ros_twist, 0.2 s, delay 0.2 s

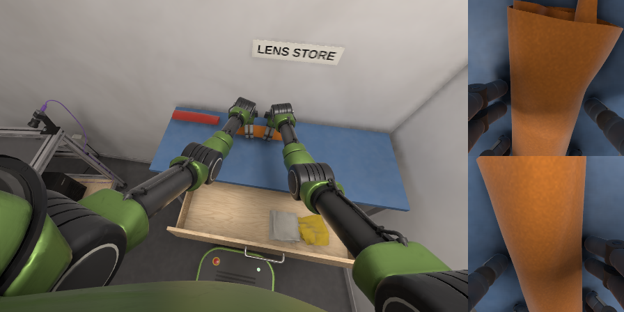R 751 -49 859, 0 16 -99, -100 4 0, 74, tips 0 -46 145, 12 45 146, -12 45 147. L 749 33 859, 0 -16 -99, 100 3 -1, 75, tips 0 46 146, 12 -45 147, -12 -46 147. Base. Camera 103 11 1670, 51 9 -86, 17 -99 0

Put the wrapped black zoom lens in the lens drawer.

right_twist: {linear: {x: 0.004, y: 0.000, z: -0.002}, angular: {x: 0.00, y: 0.00, z: 0.00}}
right_gripper: {position: 0.064}
right_thumb: {thumb_x: 0.000, thumb_y: 0.020, thumb_z: 0.000}
right_index: {index_x: 0.000, index_y: -0.021, index_z: 0.000}
right_middle: {middle_x: 0.000, middle_y: -0.020, middle_z: 0.000}
left_twist: {linear: {x: 0.008, y: -0.002, z: 0.003}, angular: {x: 0.00, y: 0.00, z: 0.00}}
left_gripper: {position: 0.061}
left_thumb: {thumb_x: 0.000, thumb_y: -0.041, thumb_z: 0.000}
left_index: {index_x: 0.000, index_y: 0.034, index_z: 0.000}
left_middle: {middle_x: 0.000, middle_y: 0.030, middle_z: 0.000}
cmd_vel: {linear: {x: 0.000, y: 0.000}, angular: {z: 0.00}}
